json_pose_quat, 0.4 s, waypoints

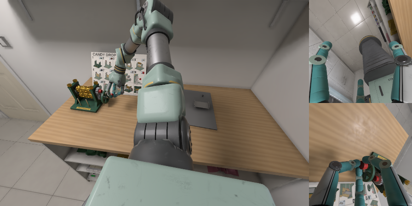R 380 -597 136, 33 27 -90, 94 -6 32, 12, tips 0 -9 142, 16 4 146, -16 4 146. L 452 11 433, 0 0 -100, 0 -100 0, 142, tips 0 82 147, 71 -41 147, -71 -41 147. Base. Head -80 42. Camera 40 -86 584, 13 -73 -67, -98 -18 0
{"right": {"position": [0.380, -0.597, 0.136], "rotation": [0.018, 0.696, 0.684, 0.218], "gripper": 0.012, "thumb": [0.000, -0.009, 0.142], "index": [0.016, 0.004, 0.146], "middle": [-0.016, 0.004, 0.146]}, "left": {"position": [0.452, 0.011, 0.433], "rotation": [0.001, -1.000, 0.000, 0.001], "gripper": 0.142, "thumb": [0.000, 0.082, 0.147], "index": [0.071, -0.041, 0.147], "middle": [-0.071, -0.041, 0.147]}, "base": [0.000, 0.000, 0.000], "head": [-1.394, 0.734]}

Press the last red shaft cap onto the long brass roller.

{"right": {"position": [0.419, -0.643, 0.170], "rotation": [0.125, 0.709, 0.641, 0.266], "gripper": 0.000, "index": [0.004, 0.002, 0.140], "middle": [-0.003, 0.002, 0.140]}, "head": [-1.392, 0.734]}
